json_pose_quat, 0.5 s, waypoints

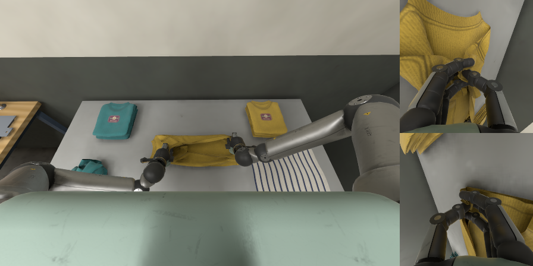R 490 -181 831, 71 -1 -71, -71 0 -71, 0, tips 0 -1 141, 23 -3 142, 0 15 149, -23 -2 143. L 423 173 840, 70 1 -71, 71 0 70, 0, tips 0 0 141, 23 5 141, 0 -15 149, -23 4 142. Base. Head 0 60. Camera 121 0 1549, 50 0 -87, 0 -100 0
{"right": {"position": [0.490, -0.181, 0.831], "rotation": [0.267, -0.652, 0.655, -0.273], "gripper": 0.000, "thumb": [0.000, -0.001, 0.141], "index": [0.023, -0.003, 0.142], "middle": [0.000, 0.015, 0.149], "ring": [-0.023, -0.002, 0.143]}, "left": {"position": [0.423, 0.173, 0.840], "rotation": [0.267, 0.654, 0.654, 0.271], "gripper": 0.000, "thumb": [0.000, 0.000, 0.141], "index": [0.023, 0.005, 0.141], "middle": [0.000, -0.015, 0.149], "ring": [-0.023, 0.004, 0.142]}, "base": [0.000, 0.000, 0.000], "head": [0.001, 1.050]}

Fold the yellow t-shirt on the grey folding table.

{"right": {"position": [0.482, -0.181, 0.831], "rotation": [0.267, -0.655, 0.653, -0.271], "thumb": [0.000, -0.012, 0.144], "index": [0.023, 0.011, 0.146], "middle": [0.000, 0.011, 0.146], "ring": [-0.023, 0.011, 0.146]}, "left": {"position": [0.420, 0.173, 0.840], "thumb": [0.000, 0.012, 0.144], "index": [0.023, -0.012, 0.146], "middle": [0.000, -0.011, 0.146], "ring": [-0.023, -0.011, 0.146]}, "head": [0.002, 1.047]}
